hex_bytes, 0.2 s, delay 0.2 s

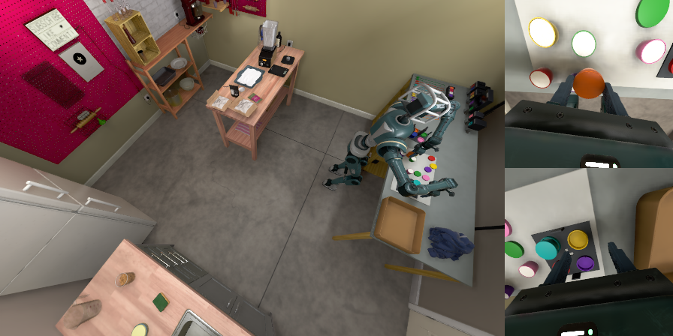R 1309 1358 383, 1 100 0, -48 0 -88, 69. L 1373 1376 740, -1 100 0, -62 -1 -78, 54. Base. Camera 1476, -4 91 42, 100 4 0

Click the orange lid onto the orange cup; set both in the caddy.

8905F08097FF7FB7AF5FA7C75B38058008008009A3800800800
